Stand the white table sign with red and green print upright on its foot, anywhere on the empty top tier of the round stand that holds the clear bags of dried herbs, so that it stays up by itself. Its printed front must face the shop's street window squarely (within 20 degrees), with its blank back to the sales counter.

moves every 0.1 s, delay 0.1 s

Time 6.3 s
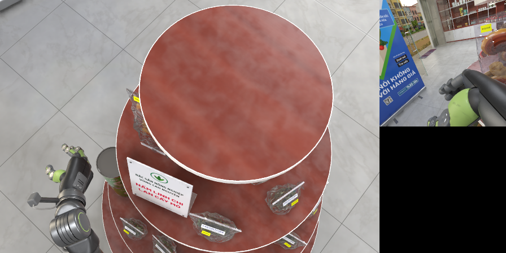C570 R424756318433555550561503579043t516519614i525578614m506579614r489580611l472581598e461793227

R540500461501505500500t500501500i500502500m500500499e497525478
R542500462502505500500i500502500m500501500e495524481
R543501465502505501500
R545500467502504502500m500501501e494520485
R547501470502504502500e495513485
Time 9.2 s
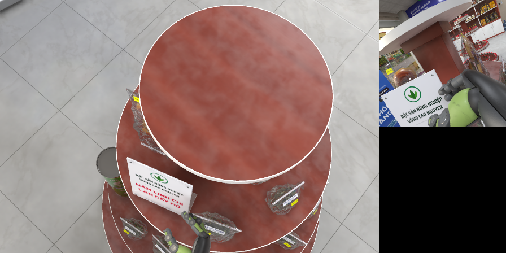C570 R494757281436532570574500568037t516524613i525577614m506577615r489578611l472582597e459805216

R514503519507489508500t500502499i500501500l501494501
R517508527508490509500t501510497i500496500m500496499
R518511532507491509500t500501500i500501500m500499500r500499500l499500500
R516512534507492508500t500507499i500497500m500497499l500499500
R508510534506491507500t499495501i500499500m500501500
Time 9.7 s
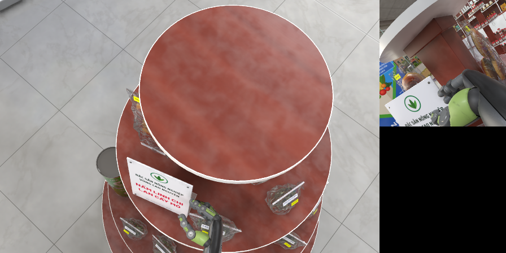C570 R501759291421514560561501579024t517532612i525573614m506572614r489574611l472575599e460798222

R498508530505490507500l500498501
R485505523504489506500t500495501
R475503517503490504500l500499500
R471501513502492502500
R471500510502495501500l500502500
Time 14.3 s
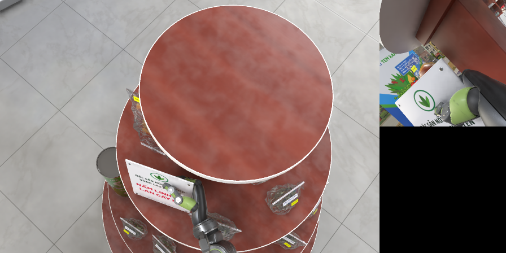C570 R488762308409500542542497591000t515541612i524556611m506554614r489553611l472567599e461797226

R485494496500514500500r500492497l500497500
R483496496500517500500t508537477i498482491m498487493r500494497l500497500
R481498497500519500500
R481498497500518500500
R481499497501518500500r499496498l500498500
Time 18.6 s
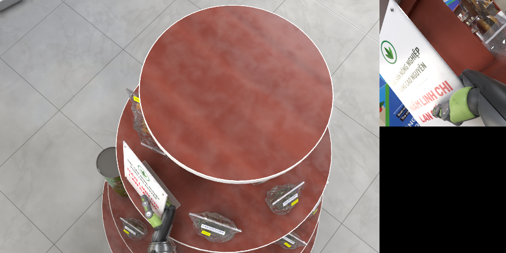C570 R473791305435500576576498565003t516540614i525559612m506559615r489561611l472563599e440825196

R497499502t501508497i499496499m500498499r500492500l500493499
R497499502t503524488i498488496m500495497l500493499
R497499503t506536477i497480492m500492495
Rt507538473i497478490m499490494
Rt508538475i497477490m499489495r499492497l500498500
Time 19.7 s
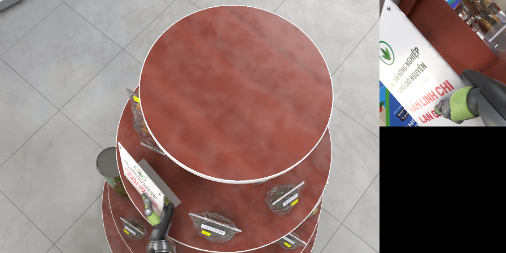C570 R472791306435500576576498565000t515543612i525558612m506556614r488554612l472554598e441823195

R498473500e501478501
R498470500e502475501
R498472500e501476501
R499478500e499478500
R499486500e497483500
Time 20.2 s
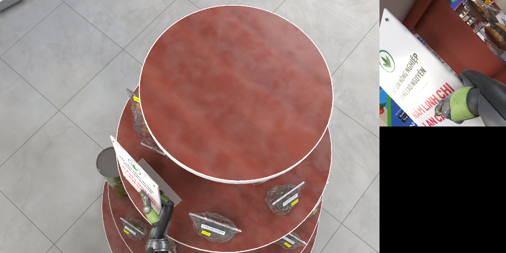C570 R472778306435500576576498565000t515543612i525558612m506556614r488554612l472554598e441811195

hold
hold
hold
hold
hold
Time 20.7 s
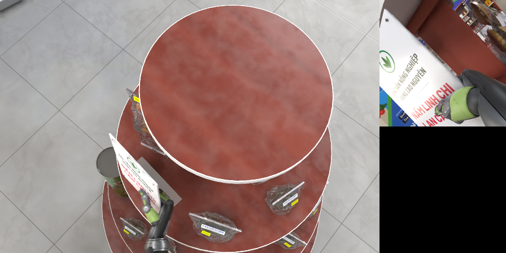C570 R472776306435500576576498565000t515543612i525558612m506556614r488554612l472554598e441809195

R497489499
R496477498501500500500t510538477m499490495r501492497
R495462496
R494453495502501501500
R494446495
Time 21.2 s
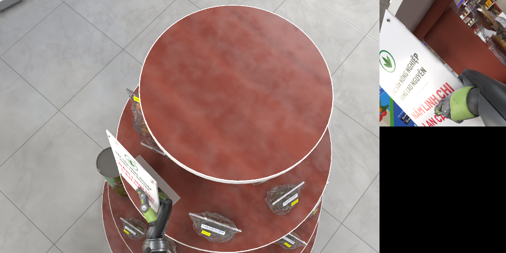C570 R471764304436499577577497564000t516543612i525558612m506556614r489553612l472554598e444805195

R494442495502502502500e517475502
R495442496501502502500e517473502
R495442497501503502500t510537476i496478489m500491495
R496441498501504503500
R496441498502504503500
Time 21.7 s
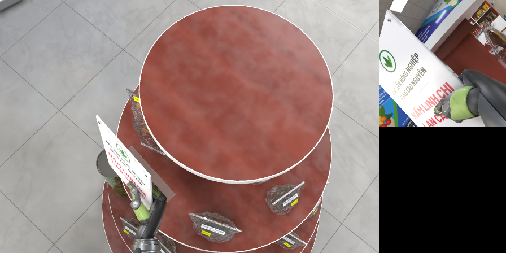C570 R469736302439496579579499561000t516543612i525558612m506556614r489553612l472554598e452792198

R497442499501504503500
R498441499501505503500e515471521
R498440500501505504500e514469525
R497442500501506503500
R498442501501507502500
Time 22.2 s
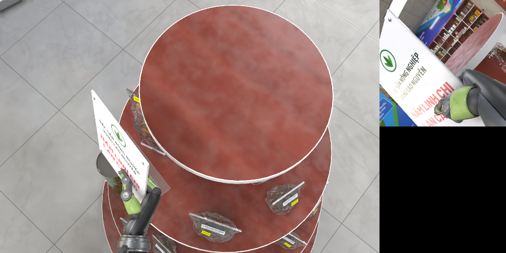C570 R469707302446492584584503555000t516543612i526558612m506556614r489553612l472554598e460778210

R500444504501510502500e508473550
R503450507501514501500e503473552
R504458510501517500500
R507474513501519499500
R510486514501521499500
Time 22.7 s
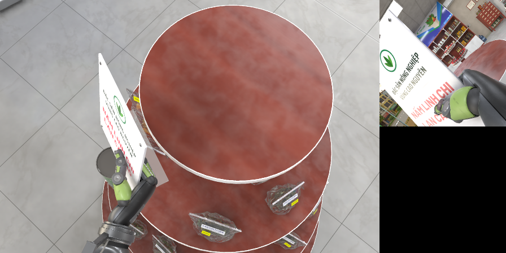C570 R472687305463491593593505537000t516543612i526558612m506556614r489553612l472554598e461767229

R513496514501521499500
R514498514501521500500t509536477i496477488
R515499516500521500500
R516498517500521500500
R517499518500520499500
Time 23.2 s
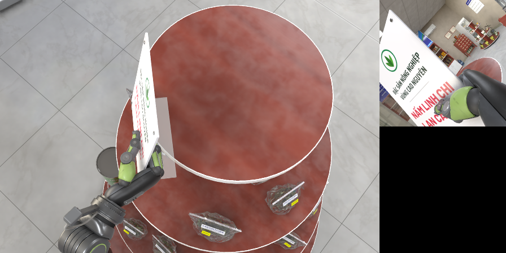C570 R481685314500491600600505500000t516543612i525559612m506556614r489553611l472554598e458761239

R518499518500520499500
R520499519500520499500
R520499520501520500500
R522500521501521500500
R523501522500521500500
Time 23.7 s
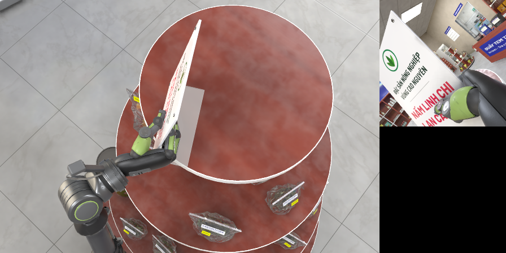C570 R493685323533491594594505467000t516543612i525559612m506556613r489553611l472554598e454756249

R525502523500521499500
R525504524500520499500
R524506522500519499500
R522508519500517500500
R515510513500512499500
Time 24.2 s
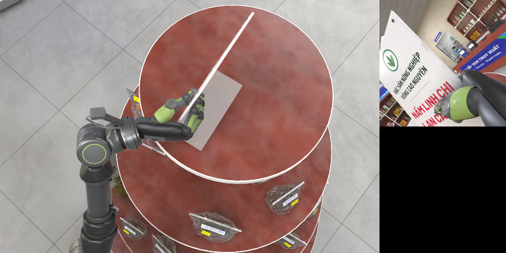C570 R505687334560491580580504440000t516543612i525559612m506556613r489553611l472554598e444749260

R508511507500508499500
R504511501
R502509498
R500506498
R499502498
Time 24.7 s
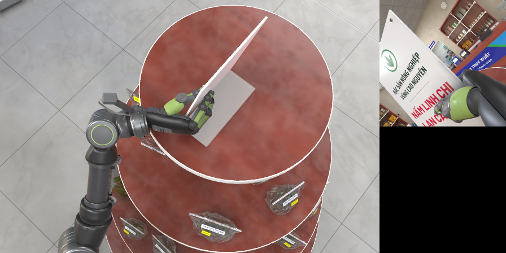C570 R509693337567491574574503433000t516543612i525558612m506556614r489553611l472554598e438747265

hold
Rt509536478i497477489m500492496r499491496
hold
Rt505520492i498488495m500496498r500495498
R499500498500500501500t500501500i500500499m499500500r501500500
Rt500499500i500501500m499501500r501501500l500501500
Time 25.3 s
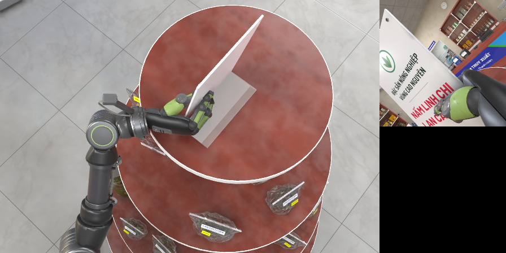C570 R509693337567491574574503433000t516542613i524558611m507557614r489554612l472554598e439747265

R499499499499500501500t500499499i501502500m499502500r500502500l500502500
Rt500499499i500502501m500502500r500502500l500503501
Rt500499499i500503501m500503500r500503500l500505501
R496498495t500491500i500509502m500510500r500512500l499513501
R490498488t500482500i500514501m500512500r500517500l498519501
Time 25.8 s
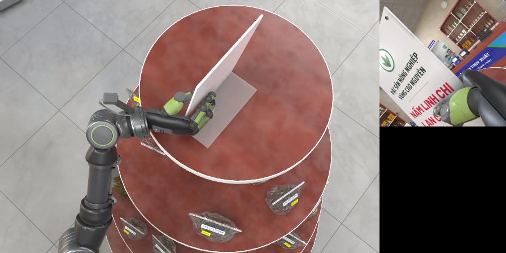C570 R509693337567492574574503433006t516539612i524562613m506559614r490557612l473557599e439747265

R483498478t500480501i501519501m500517501r499522500l499519500
R475497469t500481501i501521500m500519501r499521500l499520498
R470495463t500485501i500518499m500518500r499516500l500518496
R466493460500499501500i500510499r500511499
R467491460500497501500t500495500
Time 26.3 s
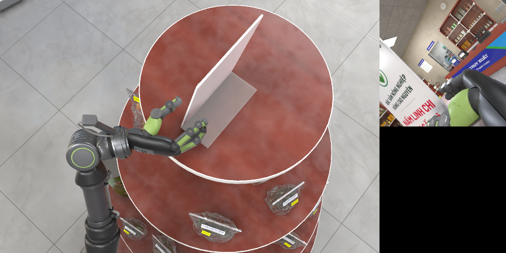C570 R497692322567492574574504433057t516514614i525587613m506586614r489586612l471586596e450754255

R467488461499494500500
R473487466499493500500r500501500
R479488473500494500500
R487492484500496500500
hold
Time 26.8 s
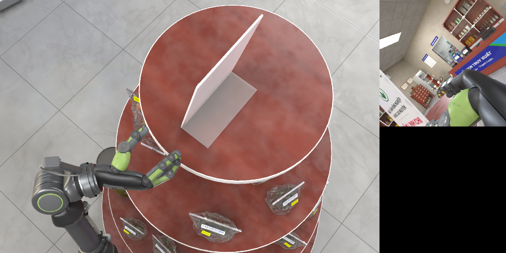C570 R486687308560493579580504440060t516512613i525588613m506588614r489589611l471588596e454755248

hold
hold
hold
R498499499
hold
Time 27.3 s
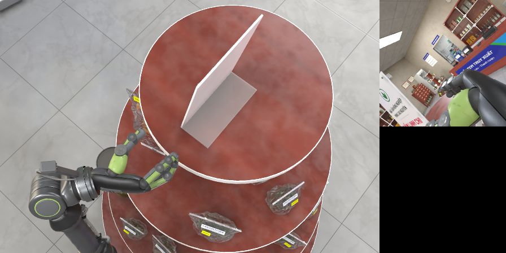C570 R486687307559493580580504441060t516512613i525588613m506588614r489589611l471588596e454755247

hold
hold
hold
hold
hold
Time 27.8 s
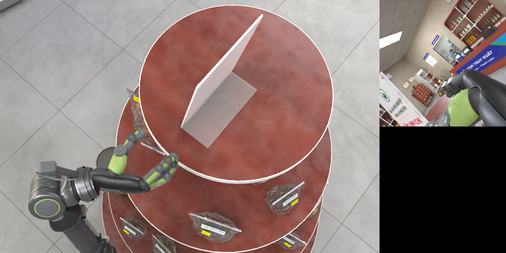C570 R485687307559493580580504441060t516512613i525588613m506588614r489589611l471588596e454755247

hold
hold
hold
hold
hold
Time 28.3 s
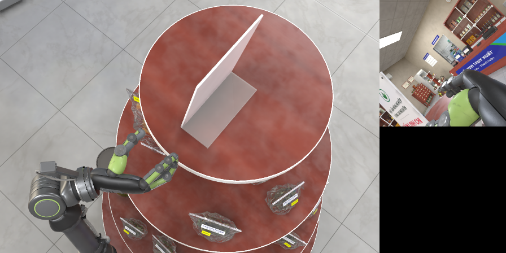C570 R485687307559493580580504441060t516512613i525588613m506588614r489589611l471588596e454755247

done
